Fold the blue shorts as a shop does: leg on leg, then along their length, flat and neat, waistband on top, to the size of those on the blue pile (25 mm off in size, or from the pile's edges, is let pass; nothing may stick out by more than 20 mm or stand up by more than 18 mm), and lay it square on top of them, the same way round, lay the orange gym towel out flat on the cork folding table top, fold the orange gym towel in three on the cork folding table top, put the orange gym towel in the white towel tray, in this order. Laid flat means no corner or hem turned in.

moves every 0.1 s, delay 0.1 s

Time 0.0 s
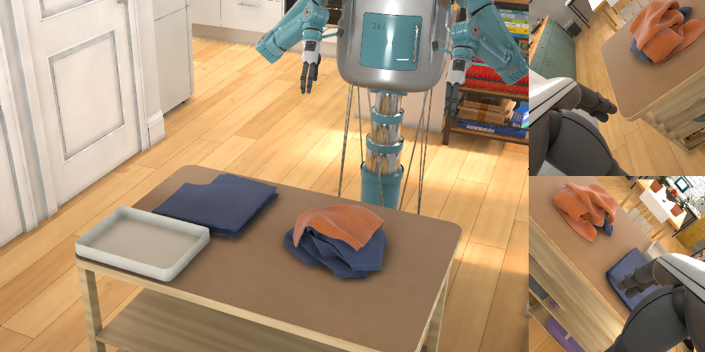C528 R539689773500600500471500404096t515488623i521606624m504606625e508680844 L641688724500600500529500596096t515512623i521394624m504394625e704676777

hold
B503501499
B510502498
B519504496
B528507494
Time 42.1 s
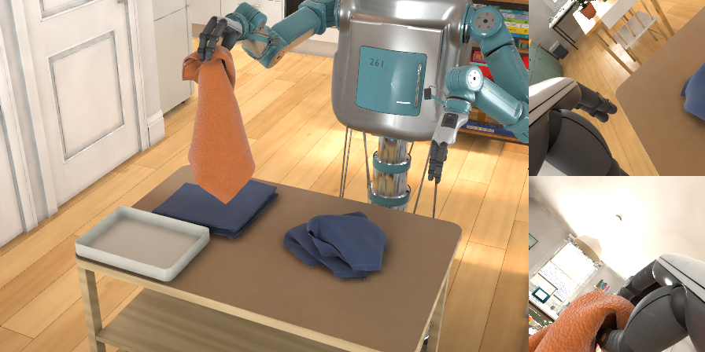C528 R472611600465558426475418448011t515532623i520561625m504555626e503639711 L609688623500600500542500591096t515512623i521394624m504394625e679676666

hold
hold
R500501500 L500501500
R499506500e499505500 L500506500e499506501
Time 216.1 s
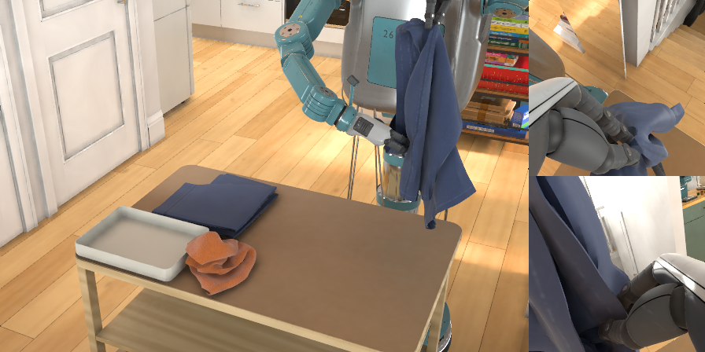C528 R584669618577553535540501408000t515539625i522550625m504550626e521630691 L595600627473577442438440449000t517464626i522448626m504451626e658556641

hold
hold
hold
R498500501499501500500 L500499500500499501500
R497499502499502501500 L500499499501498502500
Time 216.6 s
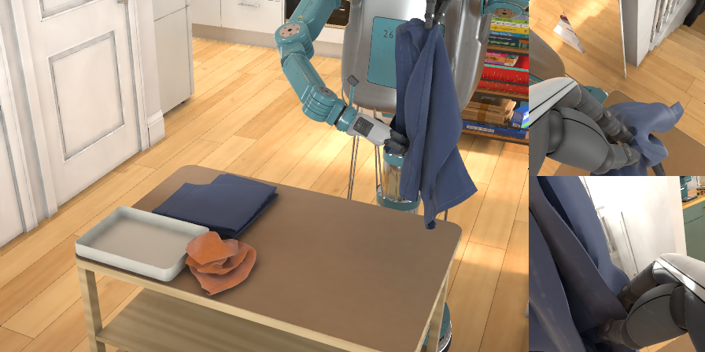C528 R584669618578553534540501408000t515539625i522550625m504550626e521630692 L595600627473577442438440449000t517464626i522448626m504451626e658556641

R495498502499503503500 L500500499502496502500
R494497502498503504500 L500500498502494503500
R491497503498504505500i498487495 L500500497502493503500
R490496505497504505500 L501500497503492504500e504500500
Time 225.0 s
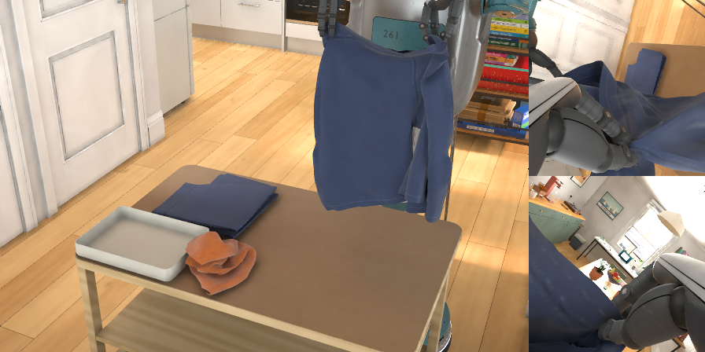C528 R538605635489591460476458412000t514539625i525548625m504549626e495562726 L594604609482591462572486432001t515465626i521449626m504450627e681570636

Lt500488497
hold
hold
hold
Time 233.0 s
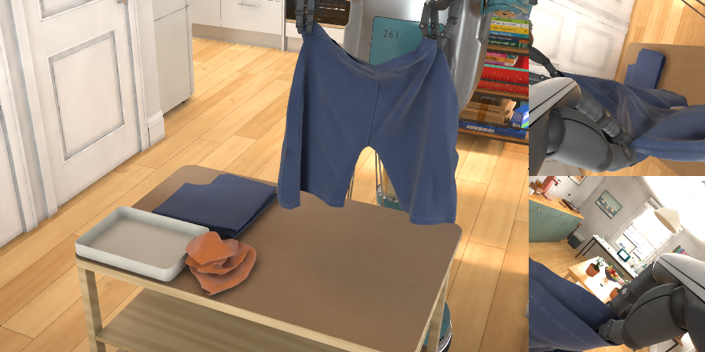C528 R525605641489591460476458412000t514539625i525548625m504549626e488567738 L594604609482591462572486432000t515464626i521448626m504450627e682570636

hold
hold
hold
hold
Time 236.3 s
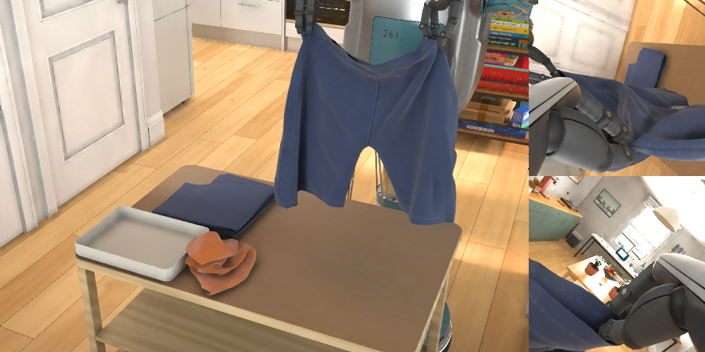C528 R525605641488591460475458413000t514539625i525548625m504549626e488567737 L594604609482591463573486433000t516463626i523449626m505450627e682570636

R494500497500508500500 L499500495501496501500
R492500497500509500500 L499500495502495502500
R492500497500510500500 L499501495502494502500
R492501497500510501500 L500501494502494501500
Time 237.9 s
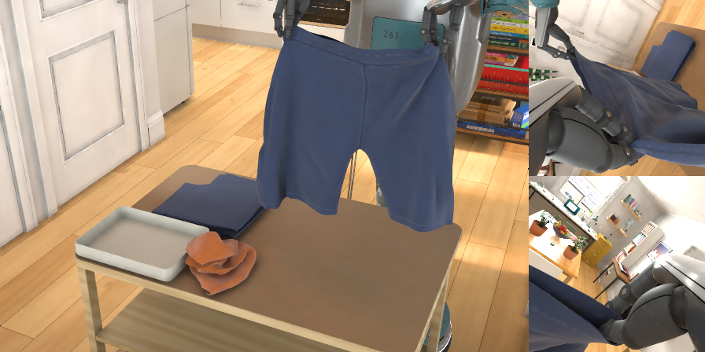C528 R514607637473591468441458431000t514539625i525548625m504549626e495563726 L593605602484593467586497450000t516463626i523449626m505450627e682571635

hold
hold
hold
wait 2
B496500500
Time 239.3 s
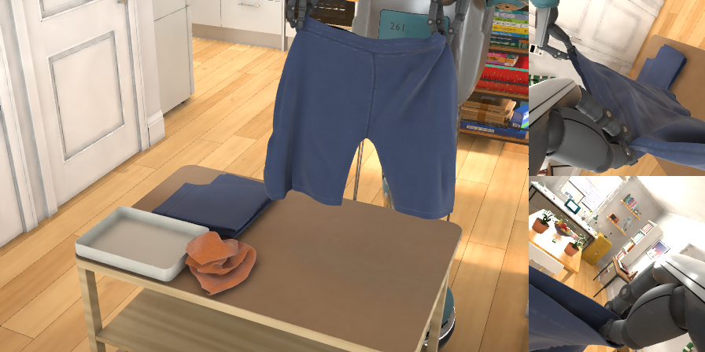C528 R524607663473591468442458430000t514539625i525548625m504549626e507563756 L604606628484593467586497450000t516463626i523449626m505450627e694571665

B435496500
B433496500
B433496500
B435496500
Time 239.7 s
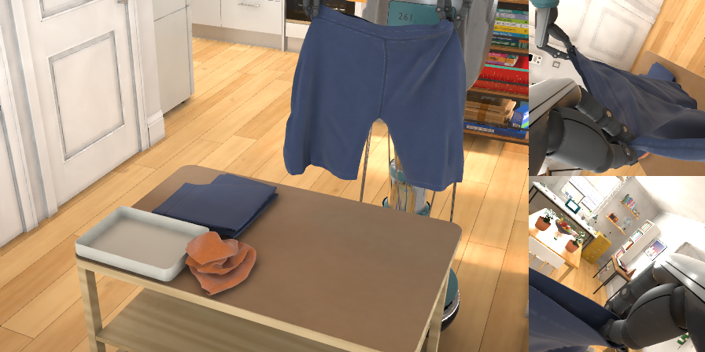C528 R534607687473591468442458430000t514539625i525548625m504549626e515563776 L614605652484593467587497450000t516463626i523449626m505450627e703571686

B438497500
B441497501
B447497501
B454497500
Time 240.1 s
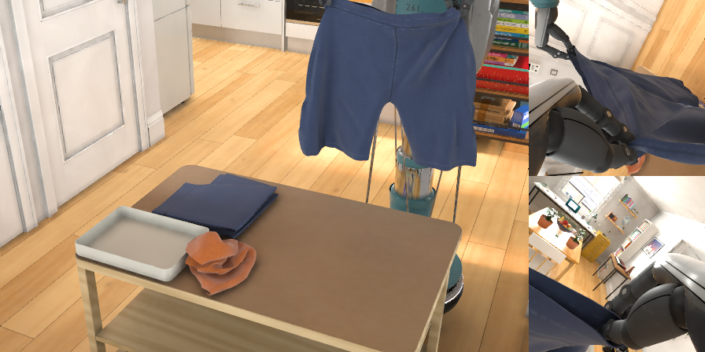C528 R545606713473591468442458430000t514539625i525548625m504549626e525563802 L625605679484593466587496450000t516463626i523449626m505450627e713571712

B461498500
B469498500
B478499500
B488500500
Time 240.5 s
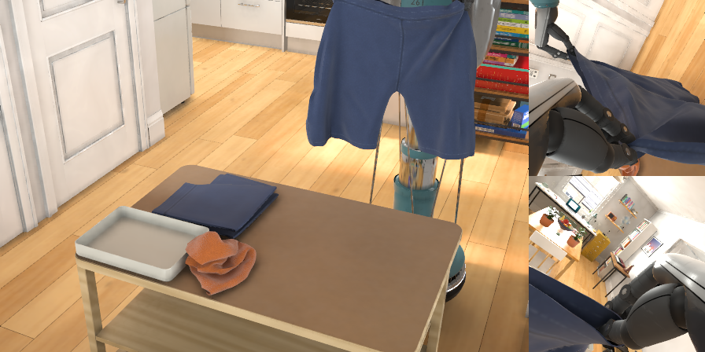C528 R552606731473591468442458430000t514539625i525548625m504549626e533563821 L632605697484593466587496450000t516463626i523449626m505450627e721571730

hold
hold
hold
hold
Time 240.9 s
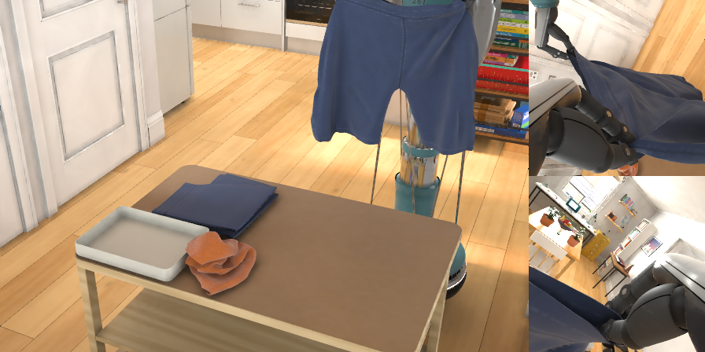C528 R553607732473591468442458430000t514539625i525548625m504549626e533563821 L632605698484593466587497450000t516463626i523449626m505450627e721571731

hold
R501499501
hold
hold
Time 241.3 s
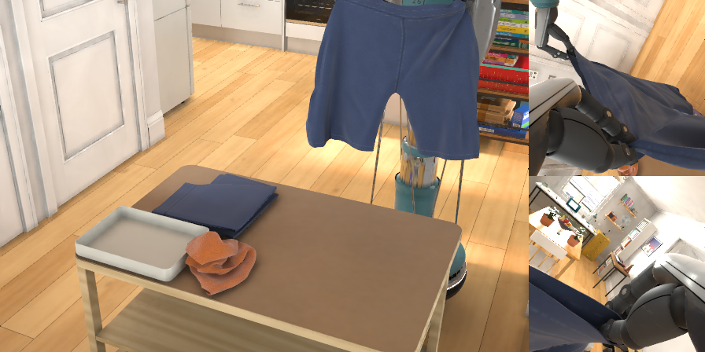C528 R553606732473591468442458430000t514539625i525548625m504549626e533563821 L632605698484593466587497450000t516463626i523449626m505450627e721571731

hold
hold
hold
R500500500
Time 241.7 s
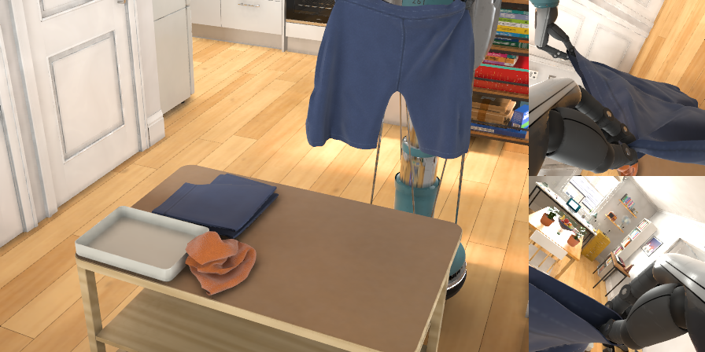C528 R553606732473591468442458430000t514539625i525548625m504549626e533563821 L632605698484593466587497450000t516463626i523449626m505450627e721571731

hold
hold
hold
R500500500
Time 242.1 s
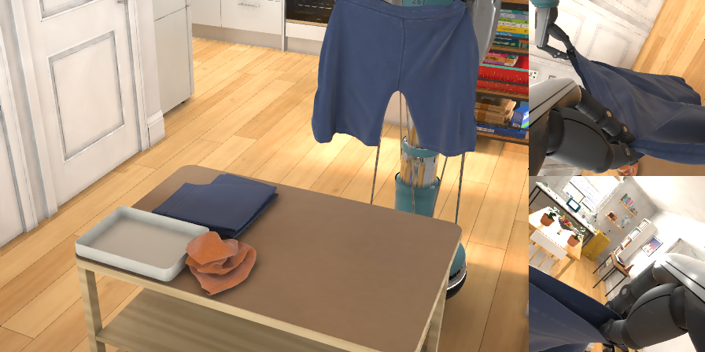C528 R553607732473591468442458430000t514539625i525548625m504549626e533563821 L632605698484593466587497450000t516463626i523449626m505450627e721571731

R500503500e497508498 L500502500e500509497
R500507500e493519496 L500507500e500519494
R500511500e492527496 L500512499e499527493
R499515500e493530495 L500515500e499530493
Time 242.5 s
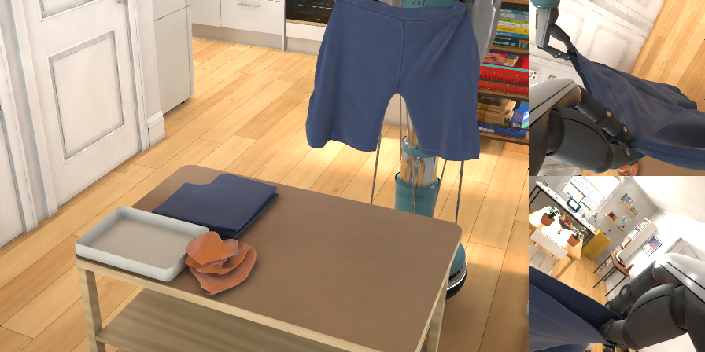C528 R553608732473591468442458430000t514539625i525548625m504549626e532567820 L632607698484593466587497450000t516463626i523449626m505450627e721575730

R499519500e493533495 L500519500e499532493
R500522500e493535494 L500522500e499533493
R500525500e494536494 L500525500e499534493
R500525499e495535494 L500524500e499534494
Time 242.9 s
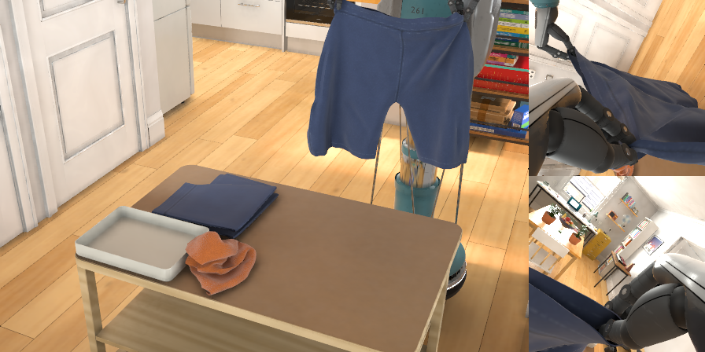C528 R553618732473591468442458430000t514539625i525548625m504549626e528584818 L632616698484593466587497450000t516463626i523449626m505450627e721592726

R500523499e495534494 L500524500e499533494
R500519500e496529496 L500520500e499528495
R500519501e497527496 L500519500e498526496
R500523501e496530495 L500522500e498529495
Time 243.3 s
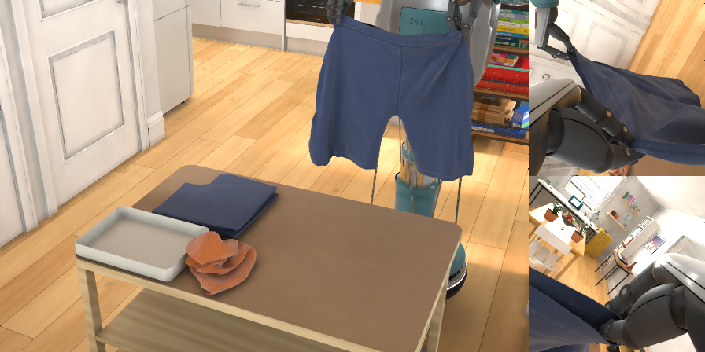C528 R553626732473591468442458430000t514539625i525548625m504549626e527594816 L632625697484593466587497450000t516463626i523449626m505450627e721602725

R500521500e496528495 L500520500e498527496
R500518499e497525496 L500518500e499523496
R500519500e497527495 L500520500e499525496
R500518500e497526495 L500518500e498525495
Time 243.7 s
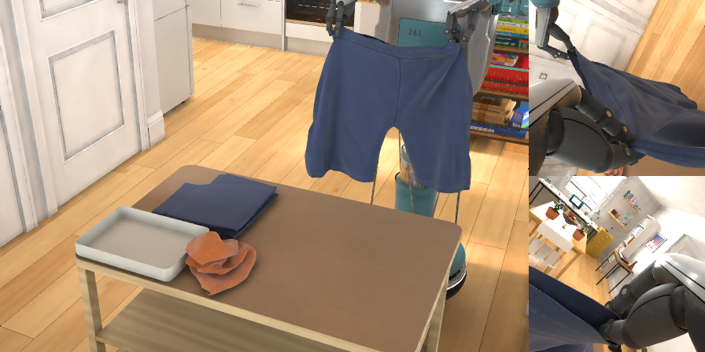C528 R553635732473591468442458430000t514539625i525548625m504549626e525606814 L632634697485593467587497450000t516463626i523449626m505450627e720613723

R500518500e497524496 L500518500e499524495
R500520500501500500500e497525495 L500519500e499524495
R500520500e497527495 L501520500e499525495
R500521500e497528494 L500521500e499527495
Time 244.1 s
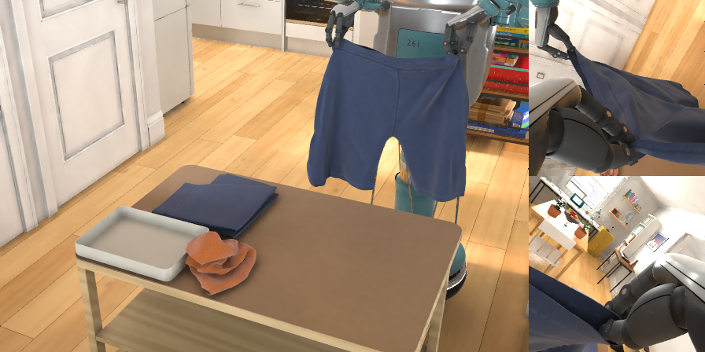C528 R553644732473591468442459430000t514539625i525548625m504549626e524620811 L632643697484593466587497450000t516463626i523449626m505450627e720627720

R500521500e497529494 L500521500501500500500e498527494
R500521500e496529494 L500521500e498527494
R500524500e496531493 L500523500e498530494
R500521500e497528494 L500521500e498527494
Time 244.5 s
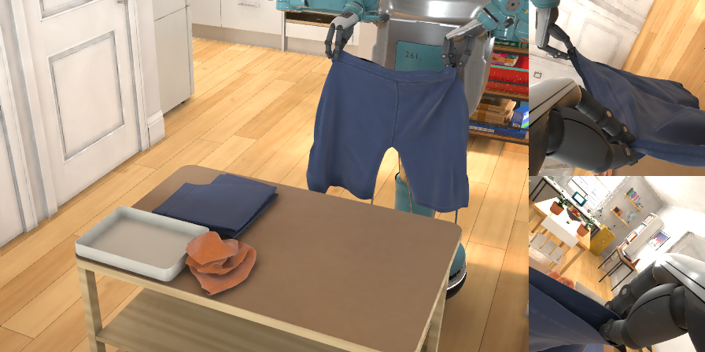C528 R553654732473591469442459430000t514539625i525548625m504549626e522633809 L632652697484593467587497450000t516463626i523449626m505450627e719639718

R500521500e497528493 L501521500e498526494
R500521500e497530493 L501521500e498527493
R500523500e496532492 L500523500e498529493
R500522500e497531492 L500522500e497529493
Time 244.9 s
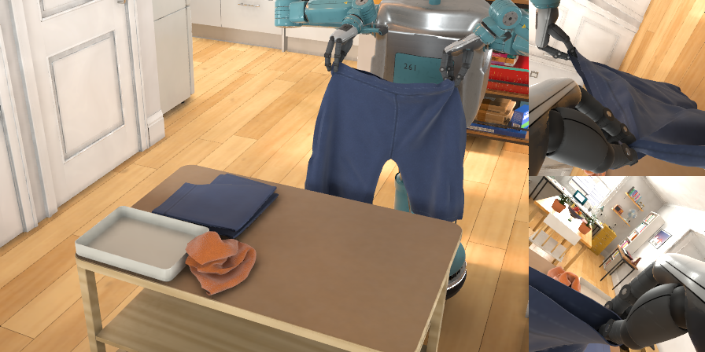C528 R553662732473591468442459430000t514539625i525548625m504549626e521642806 L632661697484593467587497450000t516463626i523449626m505450627e718648716

R500520500e497528492 L500520500e497526494
R500518500e497525492 L500518501e498523494
R500520501e497529491 L500520501e497526493
R500522501e497533489 L501522500e497530492
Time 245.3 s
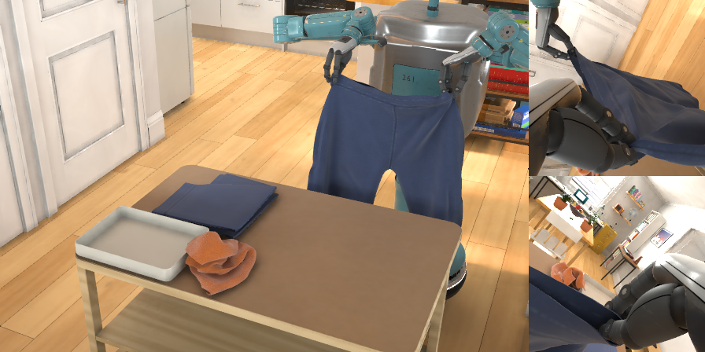C528 R553671732473591468442459430000t514539625i525548625m504549626e520654803 L632669697484593467587497450000t516463626i523449626m505450627e718659713

R500520500e498533488 L500521500e496530492
R500517500e498528489 L500517501e495527492
R500513501e498521491 L501512501e494523492
R500508501 L501508501499500500500e494518494
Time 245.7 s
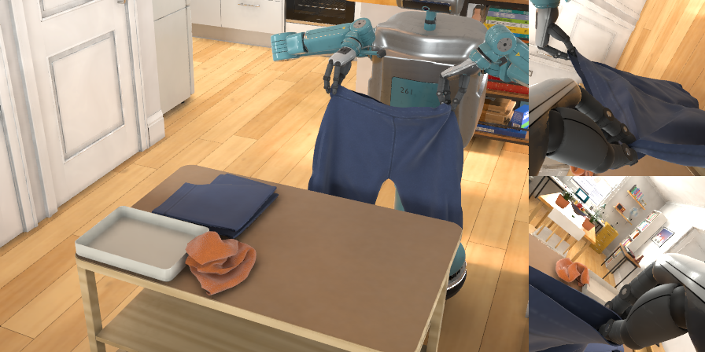C528 R553679732473591468442459430000t514539625i525548625m504549626e519668798 L632678698484593467587497450000t516463626i523449626m505450627e716671710

R501504501 L500504501e496511497
R501501502499500500500 Le497505499
hold
L500501500
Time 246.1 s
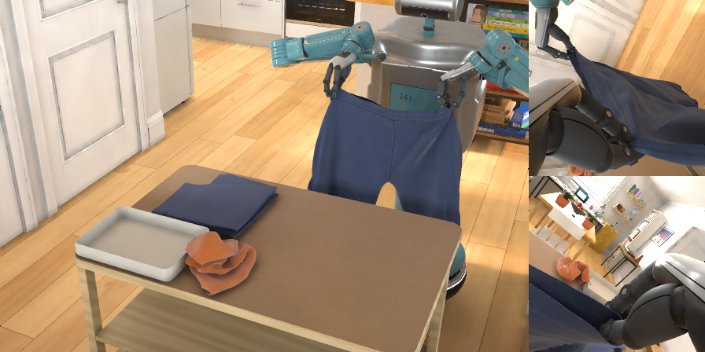C528 R553681732473591468442458430000t514539625i525548625m504549626e518671797 L632680698484593466587497450000t516463626i523449626m505450627e714677709

R500501499
hold
hold
hold
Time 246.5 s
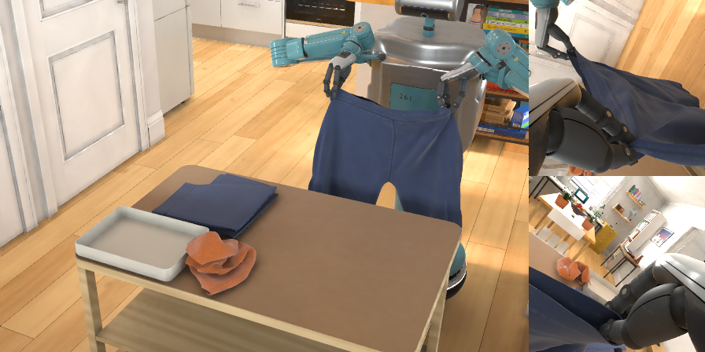C528 R553682732473591468442458430000t514539625i525548625m504549626e518671797 L632680698484593466587497450000t516463626i523449626m505450627e714677709

hold
hold
hold
hold
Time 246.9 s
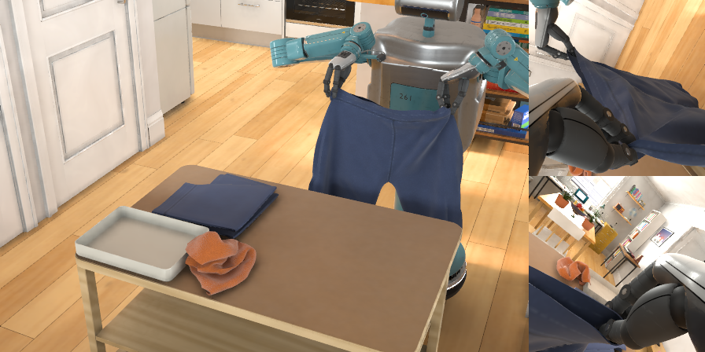C528 R553682732473591468442458430000t514539625i525548625m504549626e518671797 L632680698484593466587497450000t516463626i523449626m505450627e714677709

hold
hold
hold
hold
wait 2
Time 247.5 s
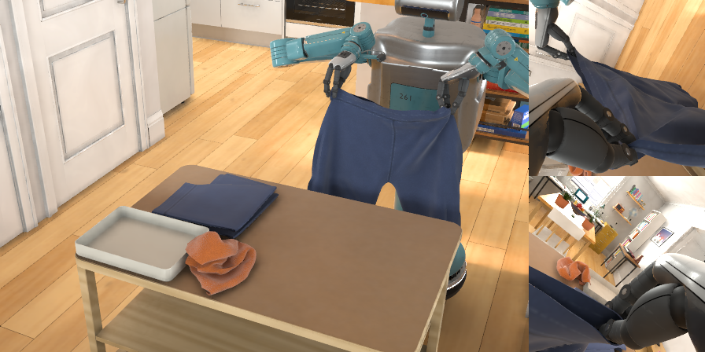C528 R553682732473591468442458430000t514539625i525548625m504549626e518671797 L632680698484593466587497450000t516463626i523449626m505450627e714677709

hold
hold
hold
hold
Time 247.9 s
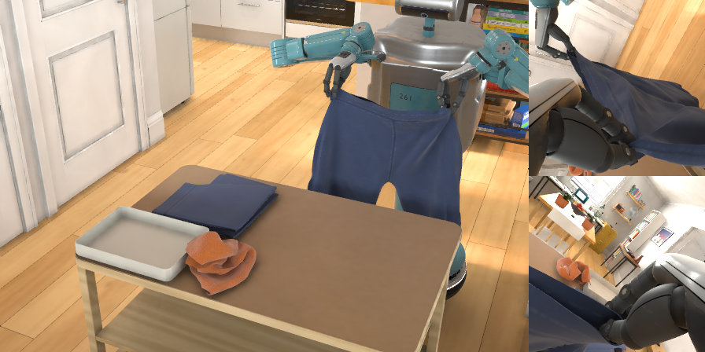C528 R553682732473591468442458430000t514539625i525548625m504549626e518671797 L632680698484593466587497450000t516463626i523449626m505450627e714677709

hold
hold
hold
hold
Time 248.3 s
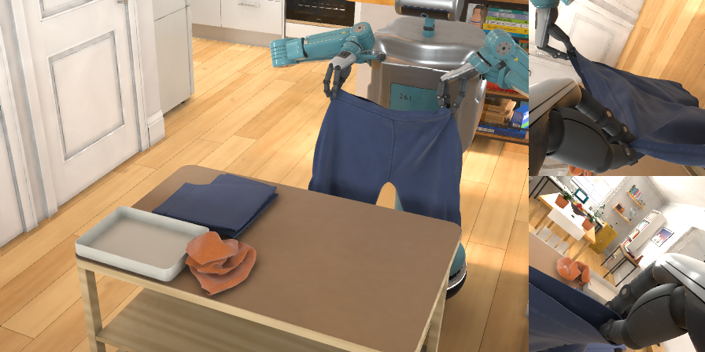C528 R553682732473591468442458430000t514539625i525548625m504549626e518671797 L632680698484593466587497450000t516463626i523449626m505450627e714677709

hold
hold
hold
hold
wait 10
